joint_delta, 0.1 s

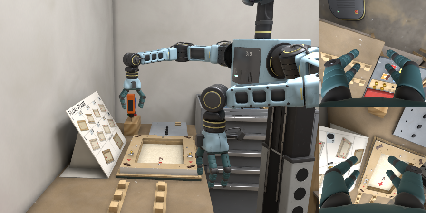R joints 91 65 -97 90 -89 84 22, 500 -373 186, 0 0 -100, -100 -4 0, 66, tips 19 -41 131, 19 41 131, -19 41 131, -19 -40 131. L joints 63 81 -76 119 -100 81 129, 391 336 137, 0 0 -100, 0 100 0, 59, tips 18 38 131, 19 -38 131, -19 -38 131, -19 38 131. Torso joints 807. Base. Camera 716 1031 503, -24 -95 -22, -97 24 1

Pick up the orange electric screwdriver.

R528551521440505552499501i500500500m500500501r500500500 L500500500500500501500501i500499500m500500500r500500500 B500500500
